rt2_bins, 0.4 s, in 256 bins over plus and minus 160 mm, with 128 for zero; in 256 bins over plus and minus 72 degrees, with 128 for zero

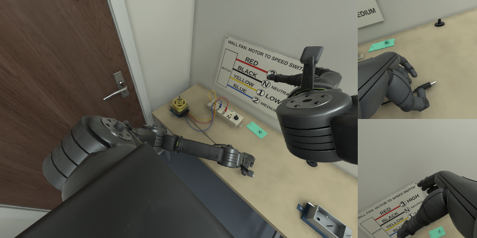R 484 71 471, 63 68 -37, 75 -65 10, 81, tips 13 -10 103, 18 89 104, 3 90 105, -11 90 102, -24 88 86. L 473 -18 22, 1 -48 -88, -100 -1 -1, 15, tips 14 -20 91, 14 -59 92, 6 -36 62, -8 -33 56, -18 -33 50. Camera 105 55 657, 42 45 -79, 72 -69 0

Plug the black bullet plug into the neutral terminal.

0 128 128 128 128 128 128 0 128 128 128 128 128 128 128 128 128 128 128 128 128 128 128 128 128 126 128 128 128 206 128 128 128 128 128 128 128 128 128 128 128 128 128 128 128
